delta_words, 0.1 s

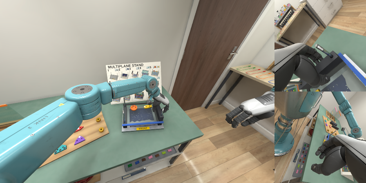R 390 325 203, 0 100 0, -100 0 4, 26, tips 16 26 125, 24 67 126, 6 68 126. L 134 466 382, -13 99 1, -99 -12 -10, 40, tips 14 -20 124, 24 -74 125, 6 -74 125. Base. Head 4 39. Camera 556, 0 63 77, 100 0 0

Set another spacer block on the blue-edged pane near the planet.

R right 0 close 1t500500500i500500500m500500500 L up 20 close 1t501499500i500500500m500500500 B500500500 E500500
